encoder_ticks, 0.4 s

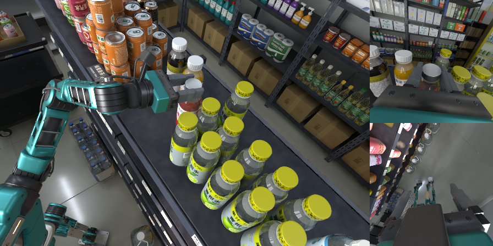R joints 133 36 -116 79 -57 98 -142, 483 -226 1235, 0 0 -100, 0 -100 0, 94. L joints -23 143 59 69 66 -74 -128, 543 406 1583, 81 56 -17, 57 -82 0, 43. Torso joints 255. Camera 538 9 1980, 0 57 -82, 98 15 11
3563,2456,724,2950,1399,3161,428,94,1789,3671,2724,2829,2802,1204,593,43,255

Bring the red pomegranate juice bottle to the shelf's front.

3564,2458,724,2952,1399,3161,429,94,1789,3690,2729,2792,2815,1205,570,33,255
